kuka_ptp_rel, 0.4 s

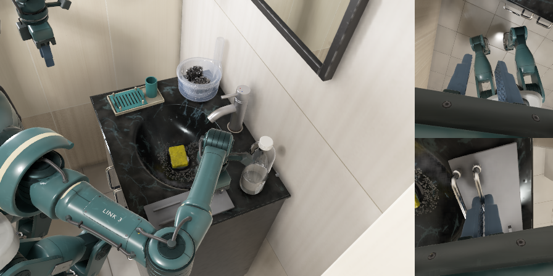R joints 79 92 -84 109 -91 86 -129, 352 -471 871, 0 0 -100, -57 -82 0, 4. L joints 118 27 -84 111 -59 98 -118, 330 60 1081, 0 0 -100, -43 -90 0, 34. Torso joints 326. Base. Camera -149 -677 1758, 57 27 -78, 52 -85 9

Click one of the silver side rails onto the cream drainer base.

R: PTP_REL {A1 2.69, A2 -0.10, A3 4.22, A4 -0.03, A5 2.13, A6 6.58, A7 0.06}
R: GRIP(0.0)
